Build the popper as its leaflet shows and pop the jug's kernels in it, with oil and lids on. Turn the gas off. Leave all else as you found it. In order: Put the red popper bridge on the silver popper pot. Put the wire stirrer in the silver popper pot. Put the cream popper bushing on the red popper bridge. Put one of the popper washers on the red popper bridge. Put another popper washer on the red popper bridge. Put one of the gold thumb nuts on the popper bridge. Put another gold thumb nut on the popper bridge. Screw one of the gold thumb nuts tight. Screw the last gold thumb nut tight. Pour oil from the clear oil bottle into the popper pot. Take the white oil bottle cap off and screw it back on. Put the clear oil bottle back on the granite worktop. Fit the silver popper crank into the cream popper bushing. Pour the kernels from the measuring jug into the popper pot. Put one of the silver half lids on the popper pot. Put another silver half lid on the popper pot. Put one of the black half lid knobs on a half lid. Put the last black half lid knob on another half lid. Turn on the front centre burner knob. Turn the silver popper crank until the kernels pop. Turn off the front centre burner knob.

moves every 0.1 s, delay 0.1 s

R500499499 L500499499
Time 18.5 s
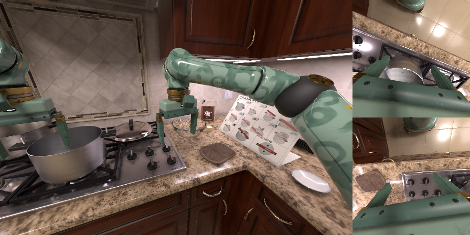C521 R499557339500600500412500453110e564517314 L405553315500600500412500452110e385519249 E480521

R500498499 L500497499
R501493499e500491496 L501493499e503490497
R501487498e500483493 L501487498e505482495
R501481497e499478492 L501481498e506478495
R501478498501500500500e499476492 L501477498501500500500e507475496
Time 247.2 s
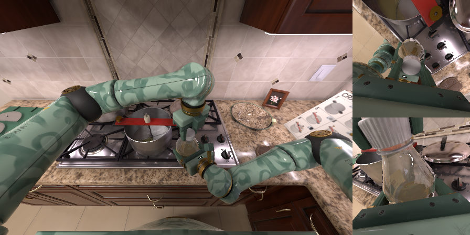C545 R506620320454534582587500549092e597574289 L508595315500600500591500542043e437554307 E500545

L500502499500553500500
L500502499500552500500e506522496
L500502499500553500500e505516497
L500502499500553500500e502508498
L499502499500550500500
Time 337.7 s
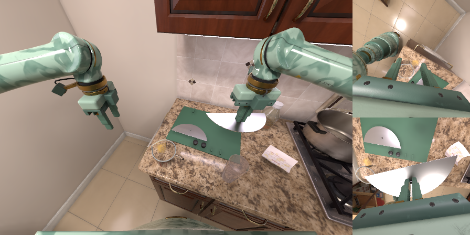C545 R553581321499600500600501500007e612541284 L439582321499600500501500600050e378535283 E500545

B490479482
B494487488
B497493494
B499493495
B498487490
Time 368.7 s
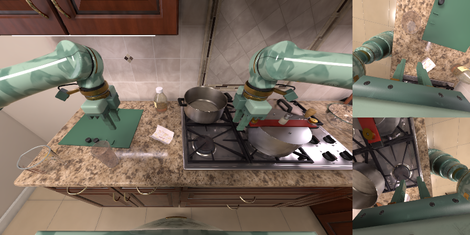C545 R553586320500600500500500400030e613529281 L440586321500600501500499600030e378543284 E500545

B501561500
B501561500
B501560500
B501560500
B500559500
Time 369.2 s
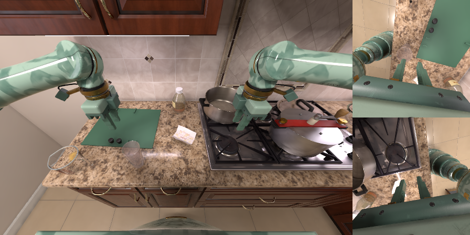C545 R553586320500600500500500400030e613529281 L440586321500600501500499600030e379543284 E500545

B500557500
B501557500
B501555500
B501553500
B501552500
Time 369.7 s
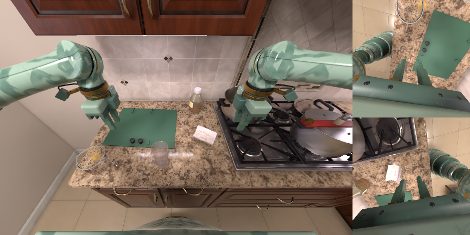C545 R553586320500600500500500400030e614529281 L440586321500600500500500600030e379543283 E500545

B501550500
B501547500
B500546500
B500544500
B501541500
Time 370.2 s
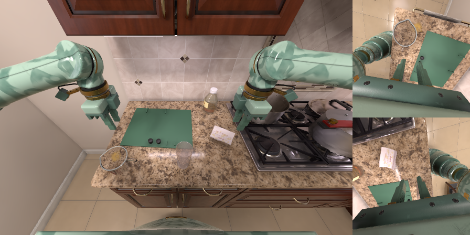C545 R553586320500600500500500400030e613529281 L440586321500600500500500600030e379543283 E500545

B501539500
B500537500
B500534500
B501531500
B501528500
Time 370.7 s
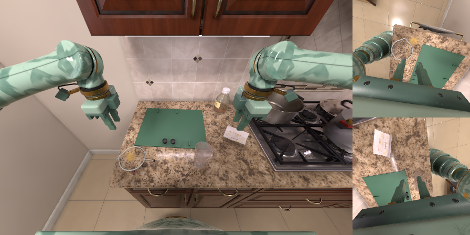C545 R553586320500600500500500400030e614529281 L440586321500600501500499600030e379543284 E500545

B500526500
B500523500
B500520500
B500517500
B501514500
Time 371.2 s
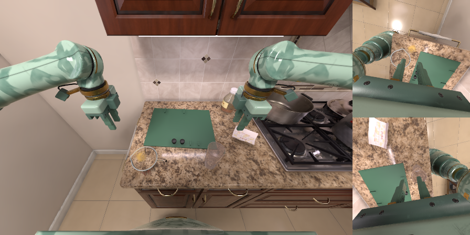C545 R553586320500600500500500400030e614529281 L440586321500600501500499600030e379543284 E500545

B501511500
B500508500
B500505500
hold
hold
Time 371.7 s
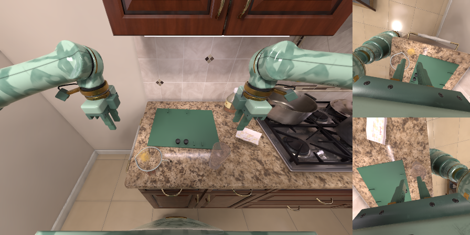C545 R553586320500600500500500400030e614529281 L440586321500600501500499600030e379543284 E500545

hold
hold
hold
hold
hold
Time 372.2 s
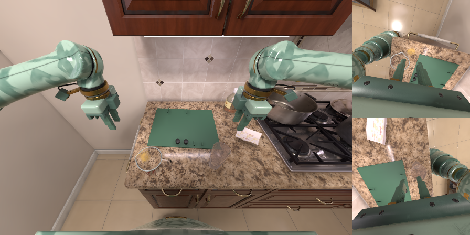C545 R553586320500600500500500400030e614529281 L440586321500600501500499600030e379543284 E500545

hold
hold
hold
hold
hold
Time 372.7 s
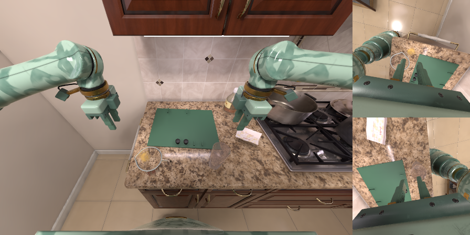C545 R553586320500600500500500400030e613529281 L440586321500600501500499600030e379543284 E500545

hold
hold
hold
L516514506500500500505
L533529512500500500509
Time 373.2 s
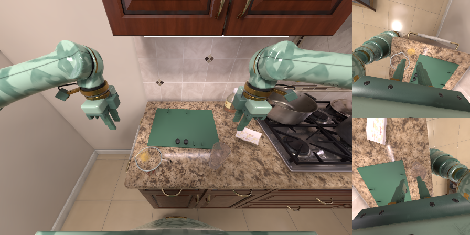C545 R553586320500600500500500400030e614529281 L442588322500600501500499600035e381544286 E500545

L541535515
L541534515500500500504
L540534514
L539535514501500500505
L540535515
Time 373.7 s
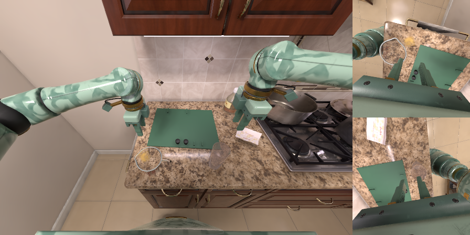C545 R553586320500600500500500400030e613529281 L463607329500600499500501600048e399555298 E500545

L541535515501500499504
L540534514
L540535514501500500504
L540535515
L541534515501500499504
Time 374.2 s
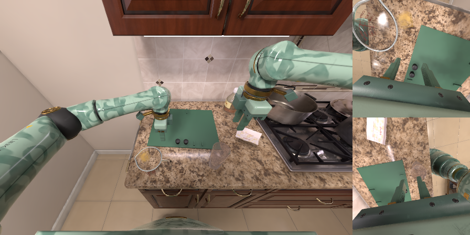C545 R553586320500600500500500400030e613529281 L484626337499600499500501600056e422567303 E500545

L541534515
L538533514
L528524510
L517513506
L507505503
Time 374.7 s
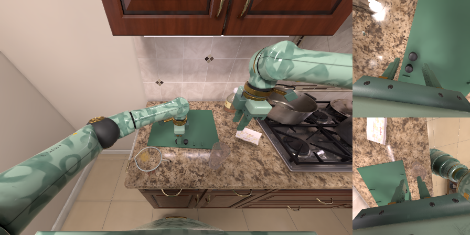C545 R553586320500600500500500400030e613529281 L501640343500600499500501600060e443574302 E500545

hold
hold
L500500500
hold
hold
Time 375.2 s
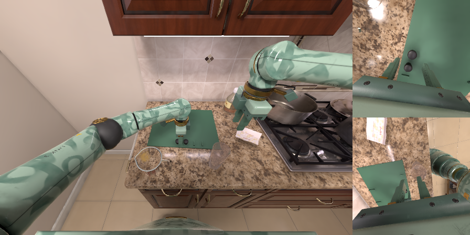C545 R553586320500600500500500400030e613529281 L501641344500600500500500600060e444574301 E500545

hold
hold
hold
hold
hold
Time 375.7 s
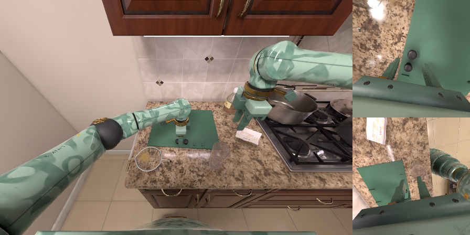C545 R553586320500600500500500400030e613529281 L501641344500600500500500600060e444574301 E500545

hold
hold
hold
hold
hold
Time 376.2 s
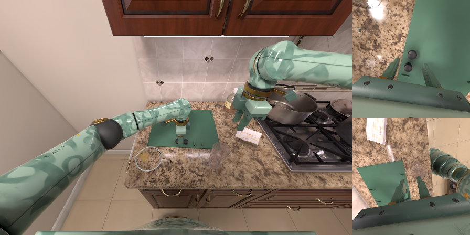C545 R553586320500600500500500400030e613529281 L501641344500600500500500600060e444574301 E500545

hold
L494507500501499500481
L489515499
L490518499
L496515500
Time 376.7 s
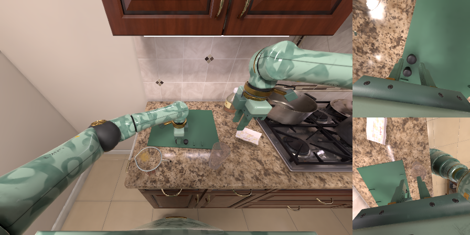C545 R553586320500600500500500400030e614529281 L498646344500600500500500600041e442577300 E500545

L499511500
L500506499
L500502499
hold
hold
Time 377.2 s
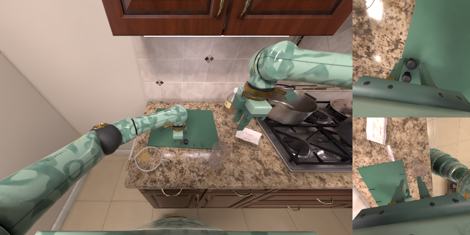C545 R553586320500600500500500400030e613529281 L498649344500600500500500600041e442578300 E500545

R498502501500500500505 L500499500500500500460
R486516507
R472532513500500500510 L500498500
R464540517 L499490500
R464540518501500500505 L499479500
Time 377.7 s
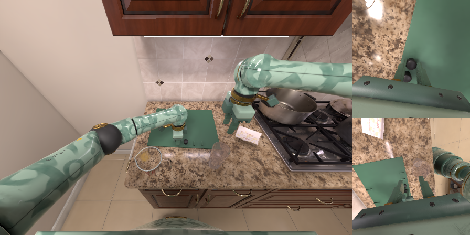C545 R543597325500600499500499400040e605534290 L498647343500600500500500600026e442578300 E500545

R464540517 L500467499
R465540516501500501505 L497460497
R465540516 L486456493
R464540517501500501505 L473456488
R463540518 L462459484
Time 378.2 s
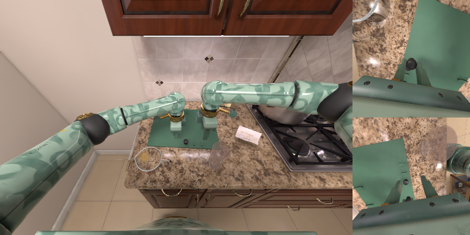C545 R525619334500600499500499400055e586548301 L492627341501600502499498600026e429569304 E500545

R463539517501500500505 L455462481
R464539517 L453464479
R466538517 L452463478
R475528512 L452464479
R486516507 L452464479
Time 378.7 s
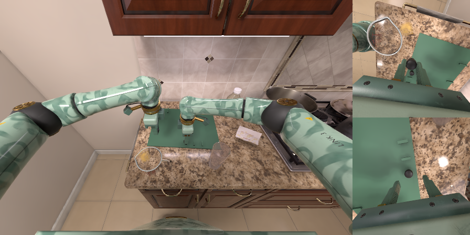C545 R508639342501600499500499400060e565562305 L468607331501600502500498600026e403556299 E500545

R494506503 L453463479
L452463479
L452463479499500501500
L456466481e468481472
L472479488
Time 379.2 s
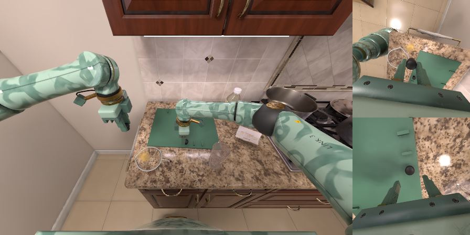C545 R506640344500600500500500400060e563563305 L443588321501600502500498600026e381544285 E500545

L489492495
hold
hold
hold
hold
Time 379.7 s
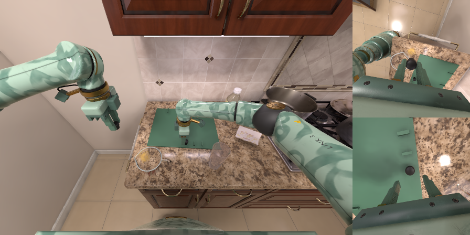C545 R506640343500600500500500400060e563563305 L441586319500600501500499600026e379543284 E500545

R499499500
R499499500 L499500499
hold
hold
hold
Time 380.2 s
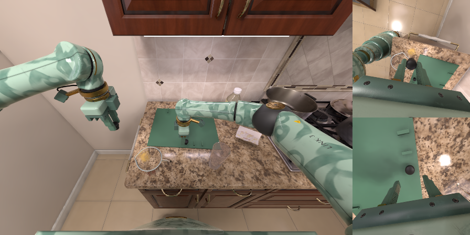C545 R506640344500600500500500400060e563563305 L440586319500600501499499600026e379543283 E500545

hold
hold
hold
hold
hold
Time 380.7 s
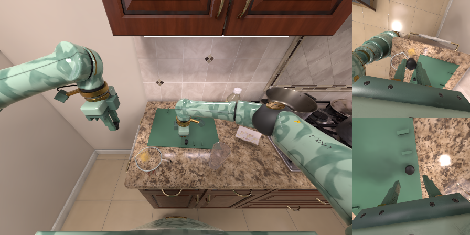C545 R506640344500600500500500400060e563563305 L440586319500600501499499600026e379543283 E500545

hold
hold
hold
hold
hold
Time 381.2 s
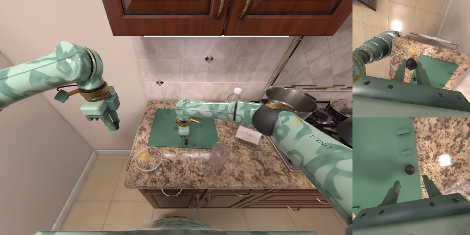C545 R506640344500600500500500400060e563563305 L440586319500600501499499600026e379543283 E500545

hold
hold
hold
R509507499500500501482
R517514499500500501480
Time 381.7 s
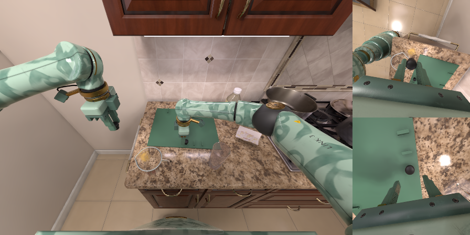C545 R507641343500600500500500400048e564564305 L440586319500600501499499600026e379543283 E500545

R514517499
R506516499
R501512500
R500506500
R500502500
